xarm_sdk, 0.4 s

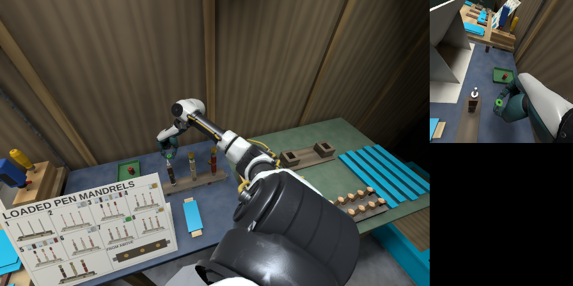R 472 -416 959, -13 24 -96, 88 47 0, 6, tips 15 31 125, 15 60 126, 7 44 66, -10 42 59, -22 41 53. Base. Head -58 45. Camera 35 -75 1552, 38 -60 -71, -85 -53 0
arm.set_servo_cartesian([471.8, -416.1, 959.3, -180.0, -15.5, 118.1])
arm.set_gripper_position(49)
arm.move_thumb(15.4, 31.4, 124.6)
arm.move_index(15.5, 59.9, 126.0)
arm.move_middle(6.7, 43.9, 66.4)
arm.move_ring(-9.9, 42.0, 58.7)
arm.move_little(-21.7, 40.5, 53.4)
base.move(0.0, 0.0, 0.0)
head.move(-57.8, 44.8)

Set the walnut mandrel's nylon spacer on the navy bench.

arm.set_servo_cartesian([508.7, -456.7, 866.1, -180.1, -15.3, 99.8])
arm.set_gripper_position(0)
arm.move_thumb(16.2, 38.4, 123.2)
arm.move_index(16.9, 53.8, 124.4)
arm.move_middle(6.6, 43.9, 66.3)
arm.move_ring(-10.0, 41.2, 59.4)
arm.move_little(-21.4, 40.5, 53.4)
base.move(0.0, 0.1, 0.0)
